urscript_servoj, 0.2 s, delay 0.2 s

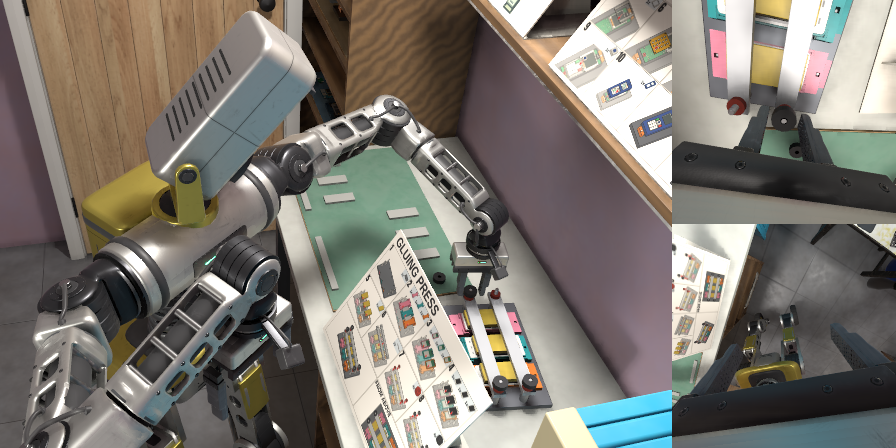R joints 106 42 -65 118 -60 114 -94, 307 -150 419, 0 0 -100, 0 -100 0, 110. L joints 31 85 -53 92 -95 68 -45, 348 512 79, 0 0 -100, -77 -64 0, 37. Torso joints 473. Base. Camera 710 -574 1211, -42 62 -66, 80 60 5
servoj([1.8552, 0.7268, -1.1293, 2.0665, -1.0428, 1.9926, -1.6373]) # right
rq_move(0) # right
servoj([0.5394, 1.4916, -0.9316, 1.5980, -1.6570, 1.1811, -0.7839]) # left
rq_move(168) # left
set_torso([0.473])
set_base([0.000, 0.000, 0.0000])

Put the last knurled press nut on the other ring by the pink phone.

servoj([0.5504, 1.5425, -0.9137, 1.6388, -1.6236, 1.2085, -0.6830]) # left
